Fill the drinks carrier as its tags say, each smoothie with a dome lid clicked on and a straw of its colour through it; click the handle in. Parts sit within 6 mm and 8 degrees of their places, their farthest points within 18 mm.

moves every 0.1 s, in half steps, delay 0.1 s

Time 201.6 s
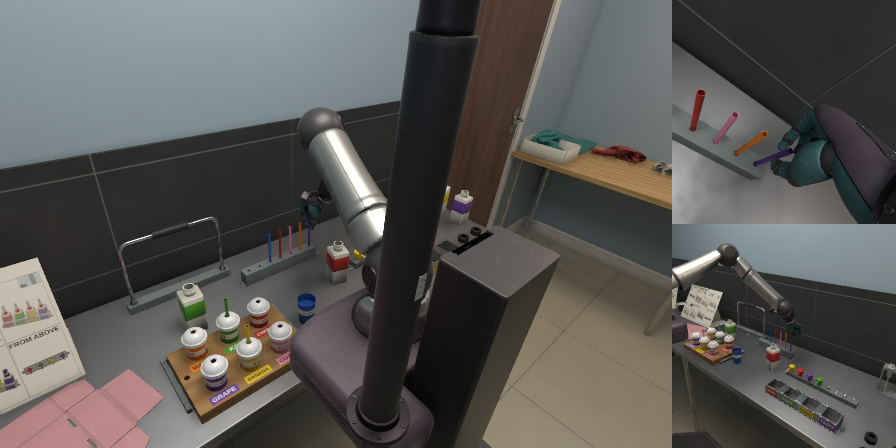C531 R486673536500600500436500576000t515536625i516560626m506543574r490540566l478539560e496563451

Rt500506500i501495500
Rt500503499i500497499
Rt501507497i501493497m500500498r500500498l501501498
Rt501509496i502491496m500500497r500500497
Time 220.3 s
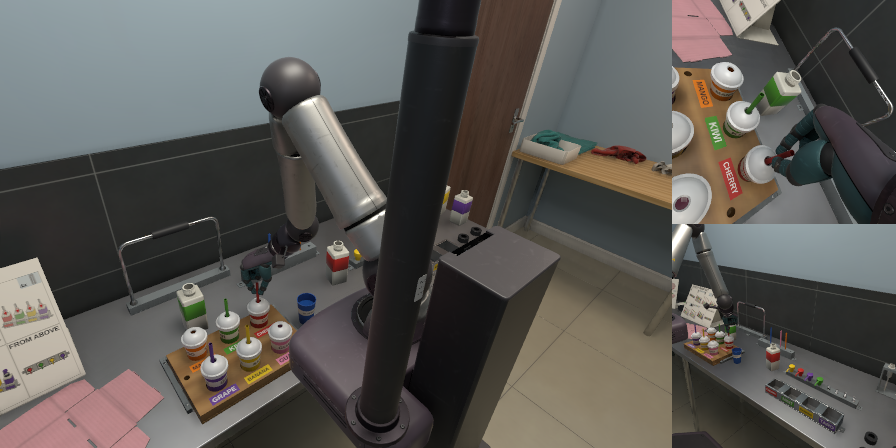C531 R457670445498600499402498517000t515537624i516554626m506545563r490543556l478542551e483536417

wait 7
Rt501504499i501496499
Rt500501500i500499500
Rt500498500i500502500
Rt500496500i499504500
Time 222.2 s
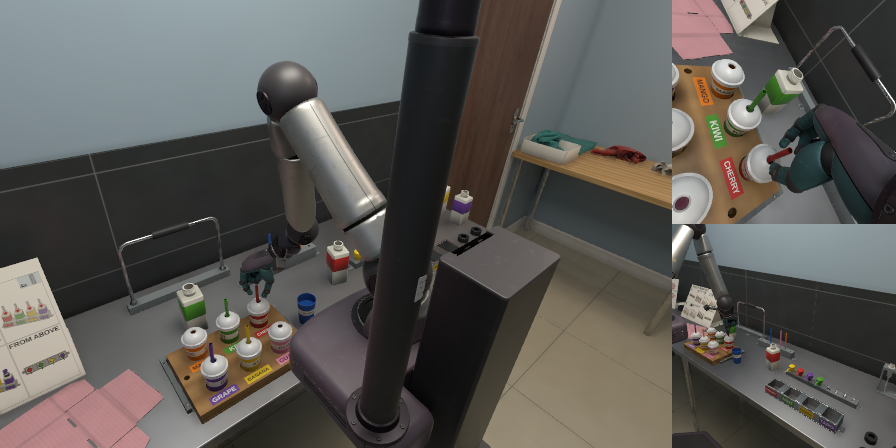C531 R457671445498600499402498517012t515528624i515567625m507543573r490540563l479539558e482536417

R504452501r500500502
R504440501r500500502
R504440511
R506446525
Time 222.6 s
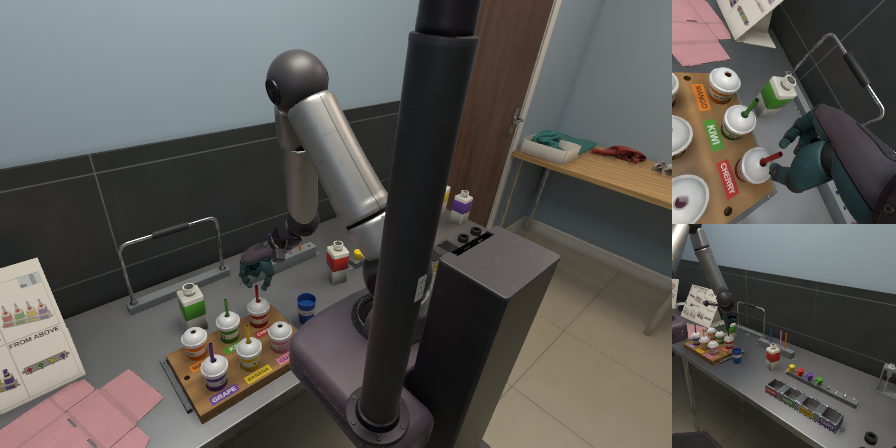C531 R457662446498600500402498517012t515528624i515566625m507543574r490540566l479539560e489530413

R511458551500502500500
R515466582500506500500
R520474609500510500500
R523480624500514497500
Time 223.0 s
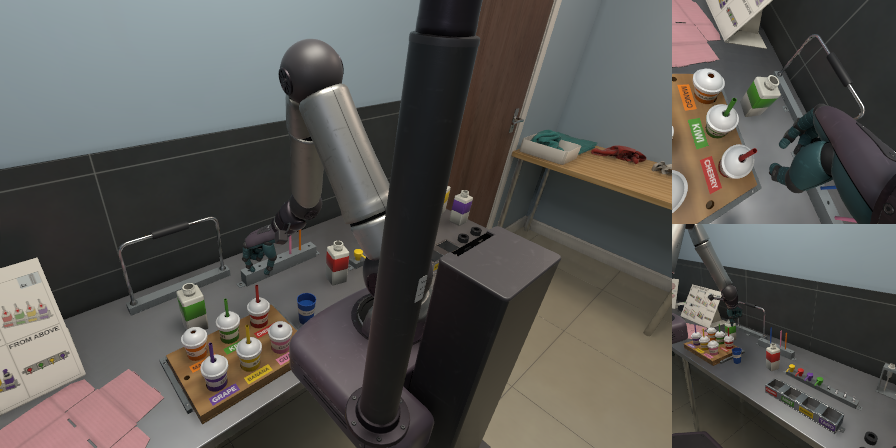C531 R459656457498600500402498520012t515528624i515566625m507543574r490540566l479539560e493528414

R526486634500516497500e491528544
R526490636501516498500e487536550
R528492638500516500500
R526494636500516500500
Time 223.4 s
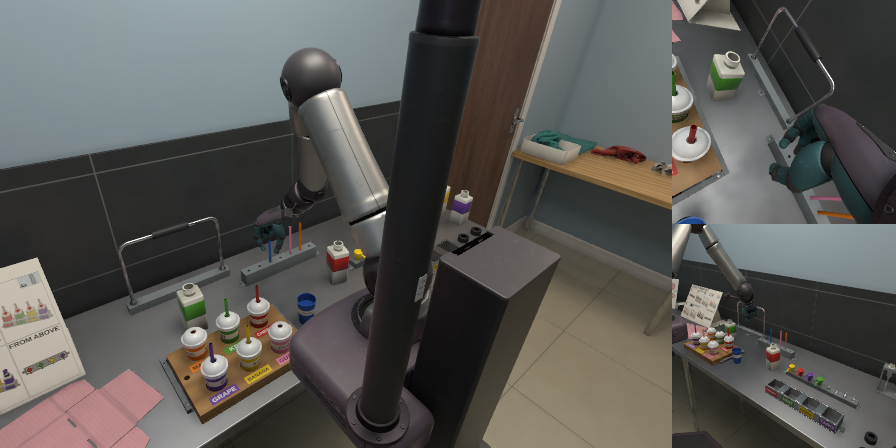C531 R463654479499600499404499528012t515528624i515566625m507543574r490540566l479539560e491533422

R528496638501516498500
R525498638503516500500
R525502635503516500500
R524508632502514501500
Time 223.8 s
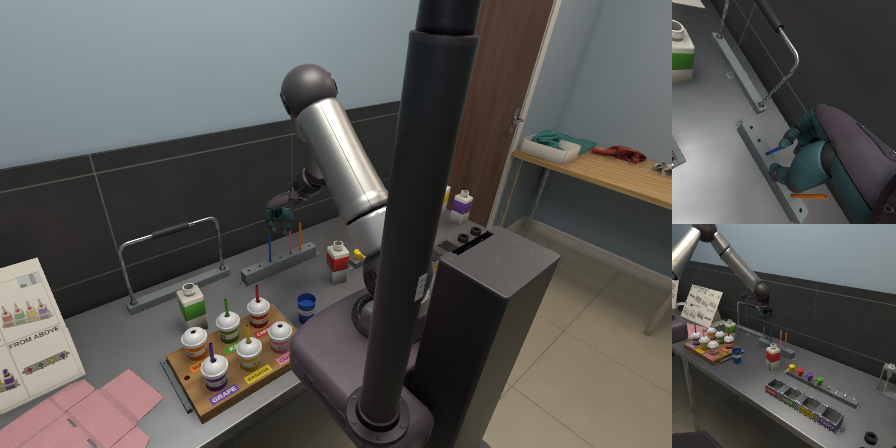C531 R467654501500600500407500537012t515528624i515566625m507543574r490540566l479539560e490541432

R523514621501512498500
R519522603500508500500
R514528577
R511530551
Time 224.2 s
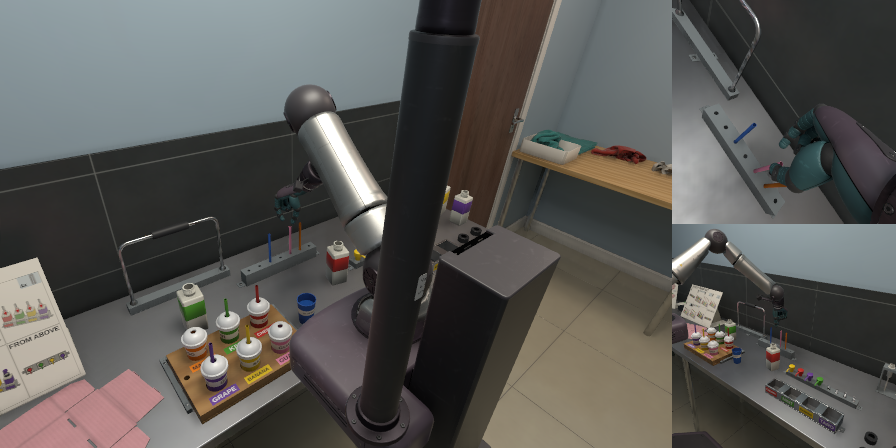C531 R470658519500600499409501542012t515528624i515566625m507543574r490540566l479539560e491552442

R506526528
hold
R502506501
hold
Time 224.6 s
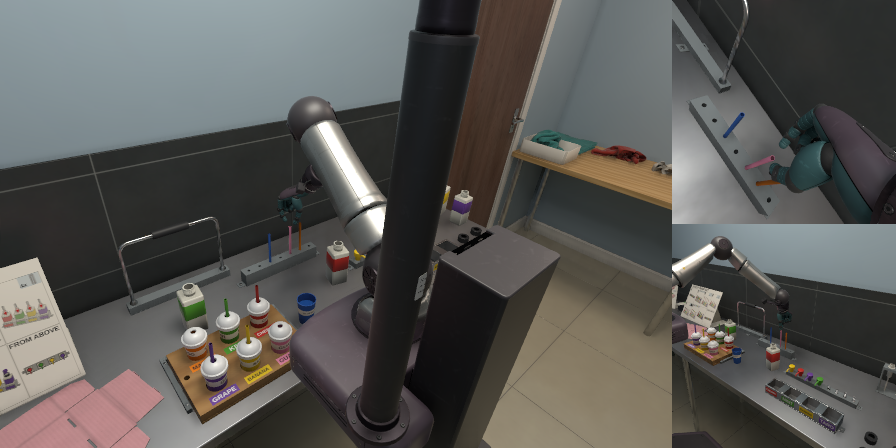C531 R471661523500600499409500542012t515528624i515566625m507543574r490540566l479539560e491556445

hold
R501516498
R501532498
R501550498
R501554498
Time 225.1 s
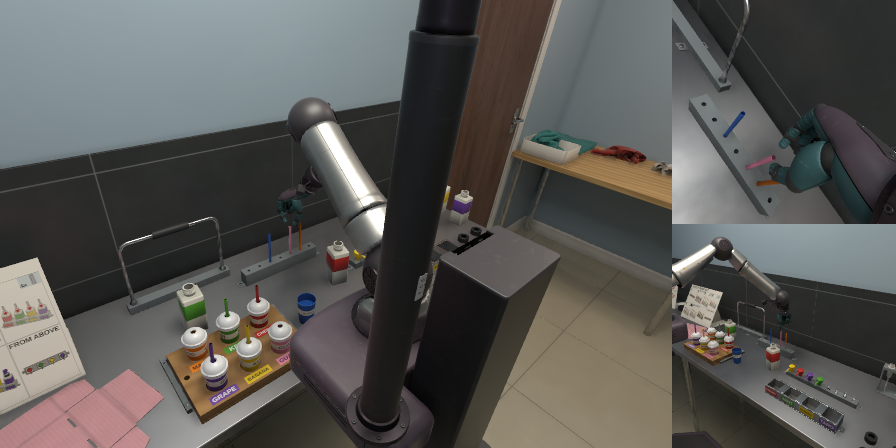C531 R471664523500600500409500542012t515528624i515566625m507543574r490540566l479539560e491559446

R501548498
R502538497
R501522498
hold
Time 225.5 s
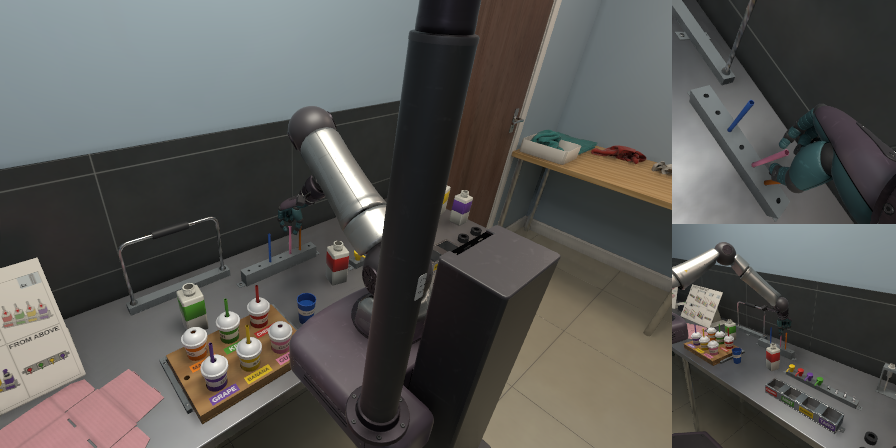C531 R471672523500600499409500542012t515528624i515566625m507543574r490540566l479539560e491563449

hold
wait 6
Rt500505500i500497500
hold
Ri500496500
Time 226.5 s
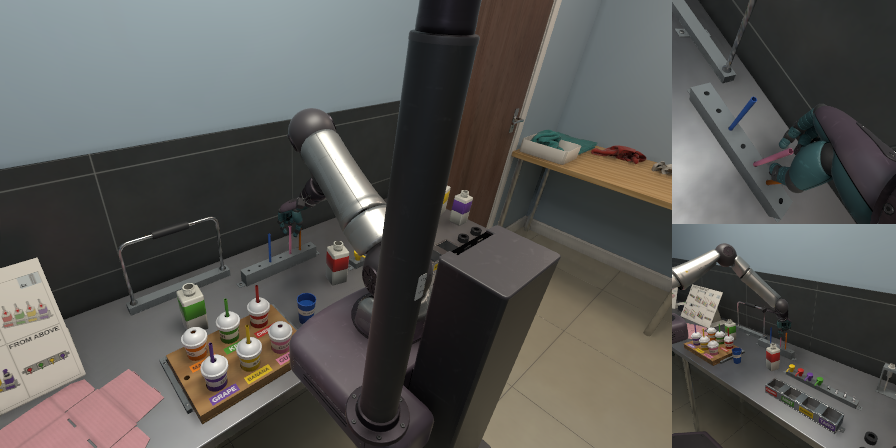C531 R471673523500600500409500542009t515530624i515565625m507543574r490540566l479539560e491563449

Rt500504500i500496500
Rt500504500i500496500
Rt500504500i501496500
Rt500504500i501496500
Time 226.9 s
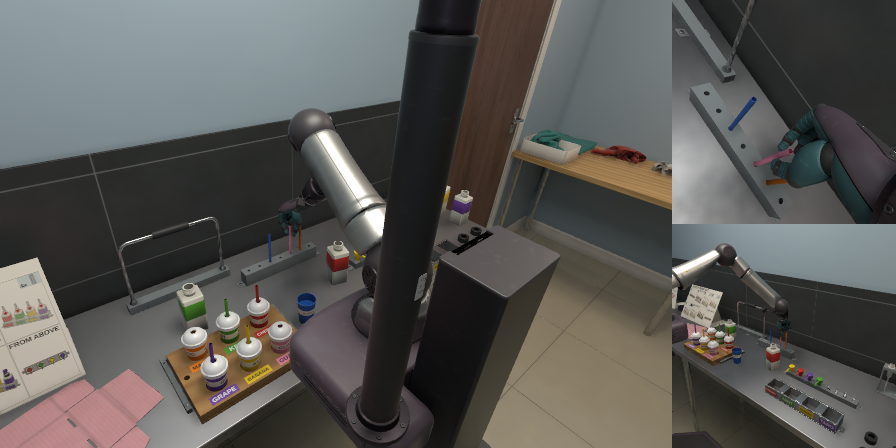C531 R471673523500600500409500542001t515535624i516560625m507543574r490540566l479539560e491563449

Rt500504500i501496500
Ri500498500
R501498498t500504499i500497499l500500499
Rt501507497i501493497m500500497r500500497l500500497
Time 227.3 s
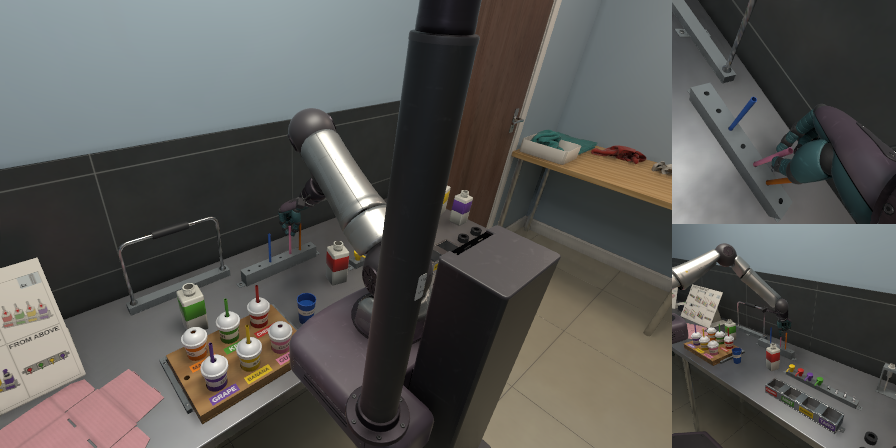C531 R471673523500600500409500542000t515538625i516558626m507543574r490540566l479539560e491563449

Rt501508497i501492497l501500497
R501488498t501509497i501491497m500500497r500500497
R501468498i501492498m500500497r500500497l501501498
R501444498m500500497l500500498
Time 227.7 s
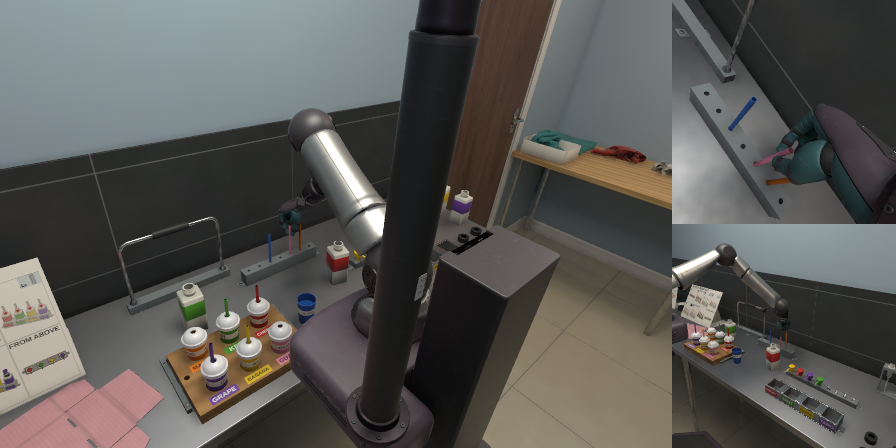C531 R471672523500600500409500542000t515539624i516557625m507544571r490540563l479539557e491562448

R500422497m500500497r500500497l500500498
R502418494m500500497r500500497l500500498
R502424491
R504438475500498500500m500500497r500501498l500501498
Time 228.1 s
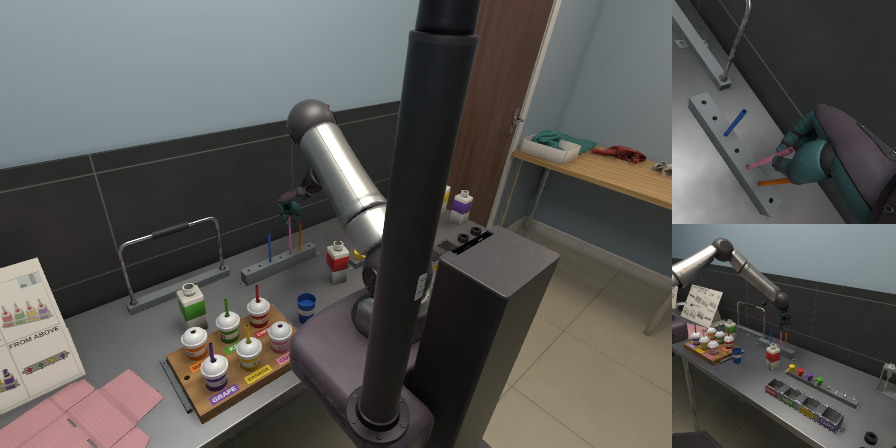C531 R471660523500600500409500542000t515539624i516557625m507544567r490540559l479540554e491555444

R503448454500496500500
R504456422500488500500
R506460394500478500500m500501498r499501499l500501498
R506464374500470503500
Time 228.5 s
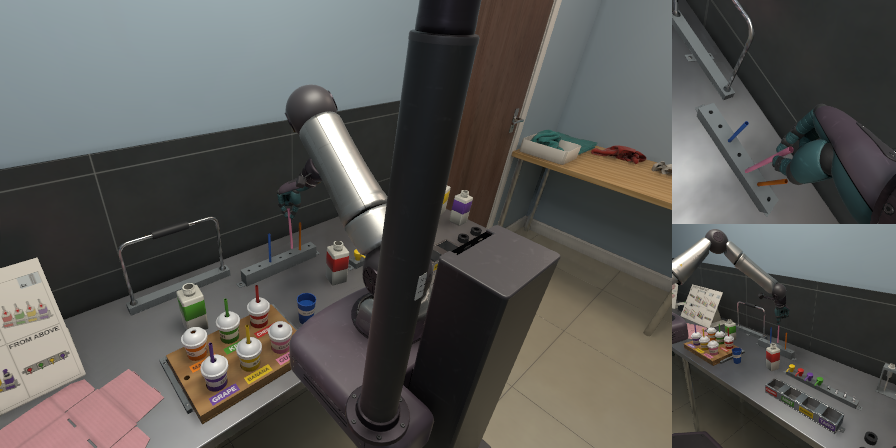C531 R471652515500600500408500539000t515539624i516557625m507544564r490541558l479541552e491546437

R507470364500466503500
R507474359499464504500r500501499
R509478358498462503500
R509480358498462503500
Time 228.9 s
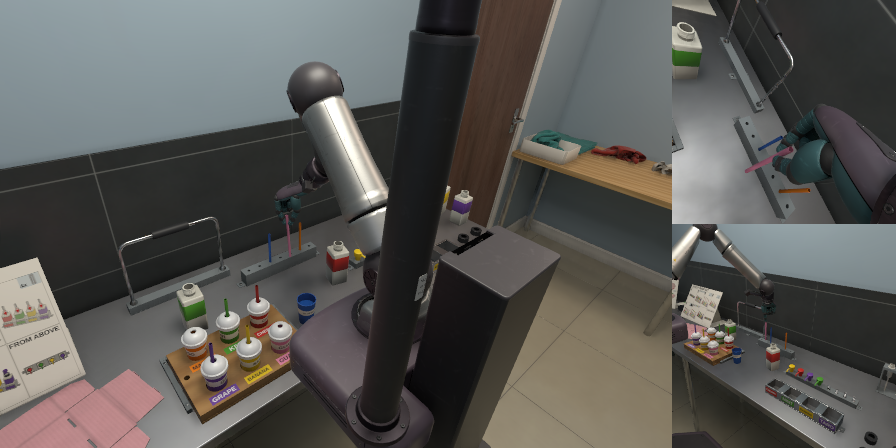C531 R472647493498600501402498521000t515539624i516557625m507545563r490542556l478542551e494534426

R509480358499462502500
R509480358499464502500
R509480358499462502500
R509480358498462503500
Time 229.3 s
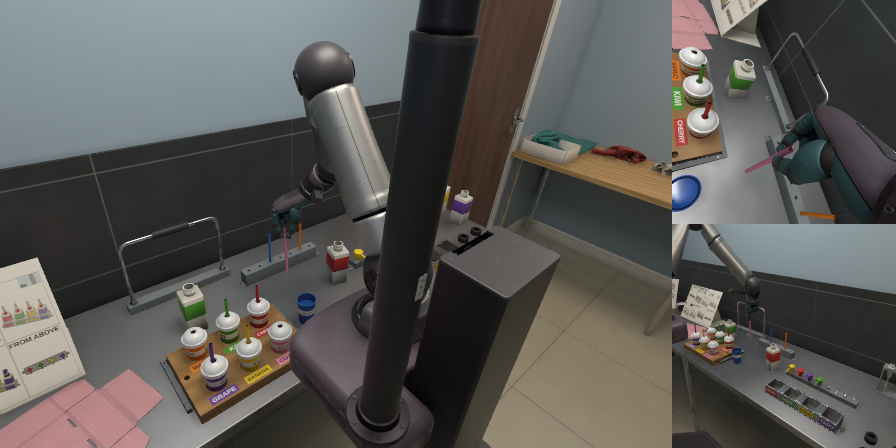C531 R473644470497600500400497500000t515539624i516557625m507545563r490542556l478542551e499526416

R509480358498462503500
R507480359498464503500
R509482361499464502500
R509482368499468502500
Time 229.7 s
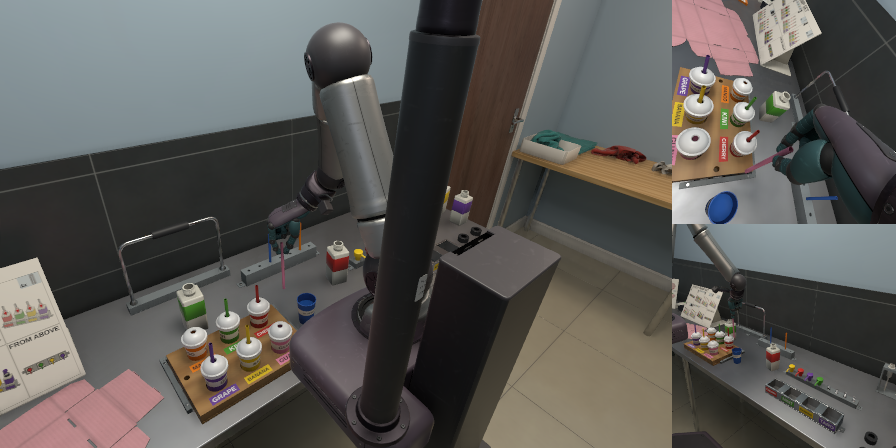C531 R473641447495600499402495480000t515539624i516557625m507545563r490542556l478542551e505519405

R508484382499476502500
R506486404499484502500
R506490426
R505494454
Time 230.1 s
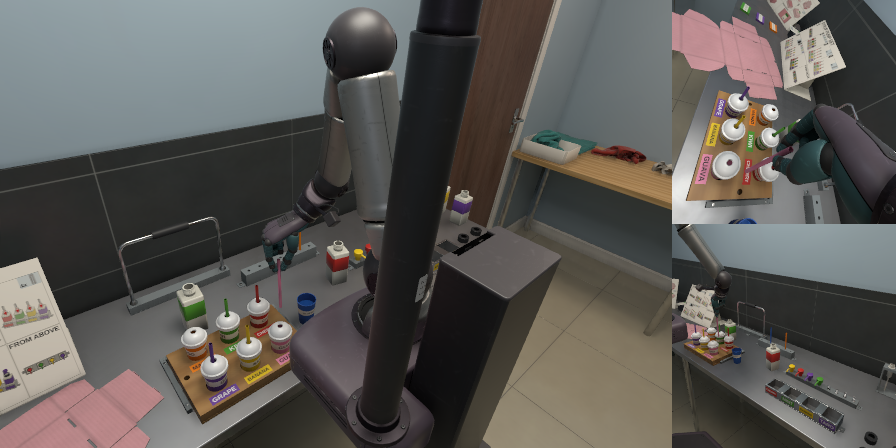C531 R474638429495600498406494467000t515539624i516557625m507545563r490542556l478542551e512515395

R504496475
hold
hold
hold
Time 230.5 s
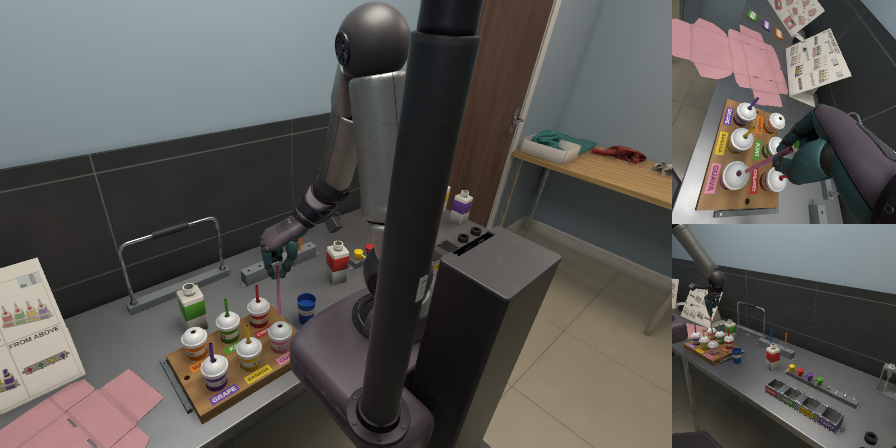C531 R474638424495600498406494466000t515539624i516557625m507545563r490542556l478542551e514514393

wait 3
R503500500
hold
hold
R504516501
R504530501
R504542501
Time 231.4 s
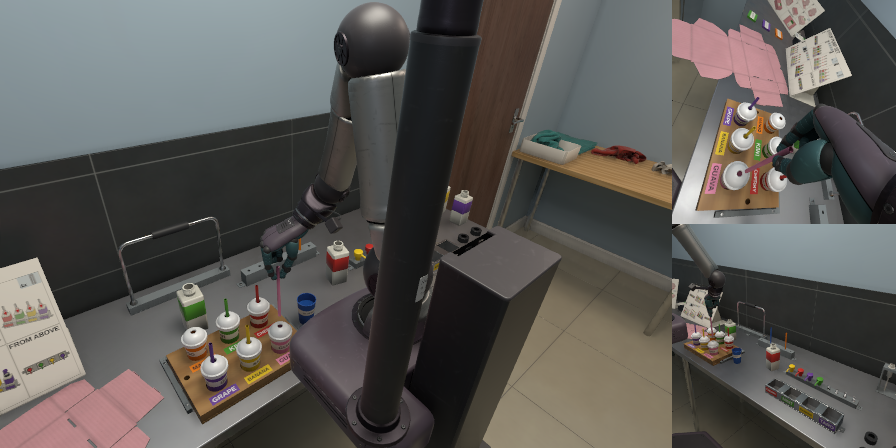C531 R475640424495600497406494466000t515539624i516557625m507545563r490542556l478542551e512515395

R502540501
R503538500
R503536500
R503546500
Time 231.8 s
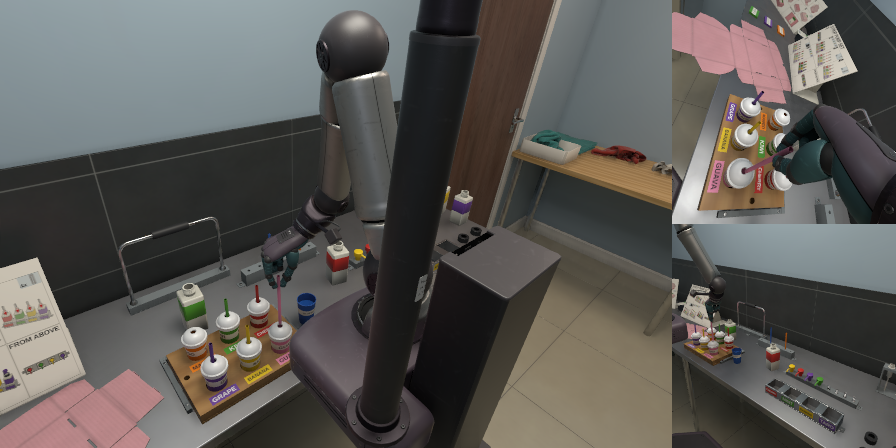C531 R475646424495600497406494466000t515539624i516557625m507545563r490542556l478542551e506518401

R503558500
R503574500
R503584500
R503586500
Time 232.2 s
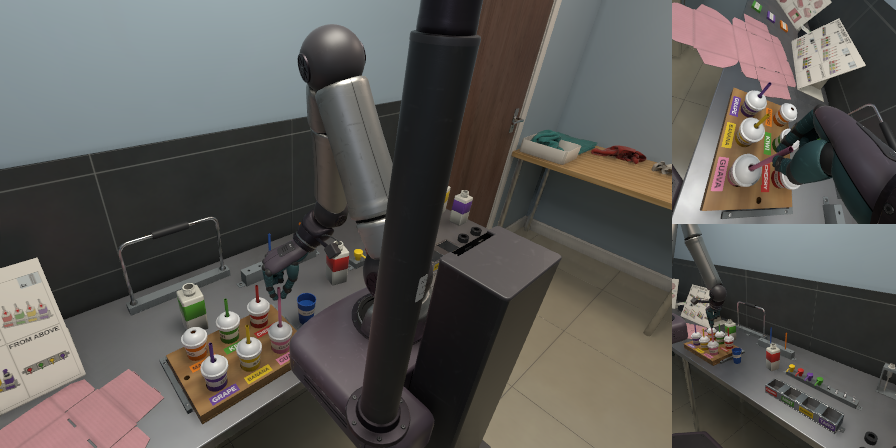C531 R475657424495600497406494466000t515539624i516557625m507545563r490542556l478542551e497524412

R501580498
R503566500
R501548498t502507498i501491497r500501499
R504528498
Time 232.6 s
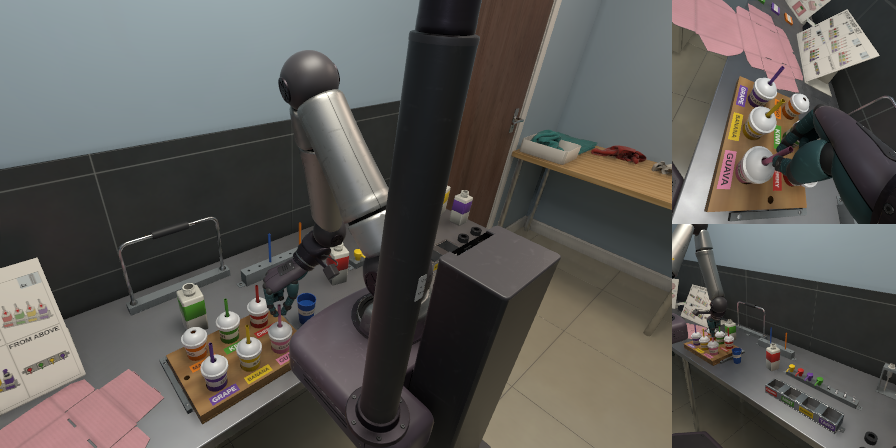C531 R475669425495600497406494466000t515539624i516556625m507545563r490542556l478542551e490534422

hold
hold
hold
hold
Rt501506498i501494498
